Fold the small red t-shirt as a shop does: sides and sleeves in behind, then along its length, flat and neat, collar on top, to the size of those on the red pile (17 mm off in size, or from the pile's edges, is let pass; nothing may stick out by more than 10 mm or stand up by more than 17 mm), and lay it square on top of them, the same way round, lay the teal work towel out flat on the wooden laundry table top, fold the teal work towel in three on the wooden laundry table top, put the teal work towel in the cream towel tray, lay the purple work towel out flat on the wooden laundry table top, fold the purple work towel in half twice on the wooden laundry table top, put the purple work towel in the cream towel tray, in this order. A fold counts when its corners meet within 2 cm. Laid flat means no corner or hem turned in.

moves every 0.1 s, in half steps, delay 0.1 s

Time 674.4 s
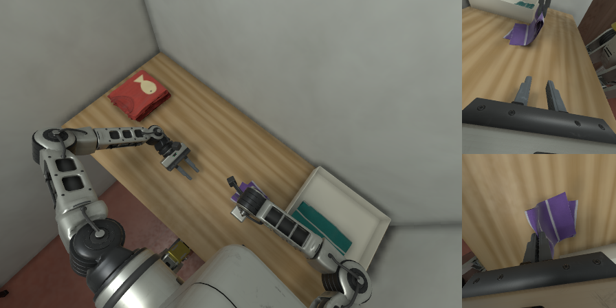C569 R523701272504600505564494576004e576642223 L476710303567550445437500423030e393637301

R483524480
R483526480501498498500
R483526480
R483526480503500499500
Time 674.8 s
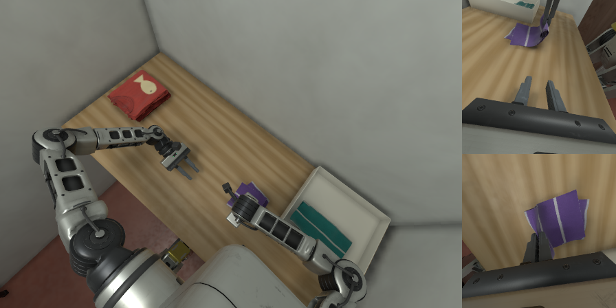C569 R520705269504600505564493577004e575645223 L476710303567550445437500423030e393637301

R483524480503500499500
R485522481504500497500
R483522480
R482520479501500498500
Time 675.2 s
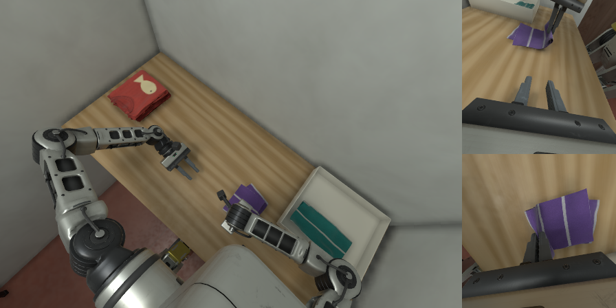C569 R517711264505600507564491577004e574648222 L476710303567550445437500423030e393637301

R483518480501500498500
R483514480503500499500
R485512481503500499500
R487510482502500496500
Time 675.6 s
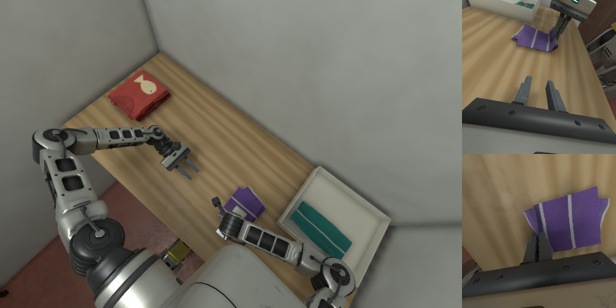C569 R513715260507599509564489576004e573651222 L476710303567550445437500423030e393637301

R488508485
R488508485501498498500
R490506488
R494502495
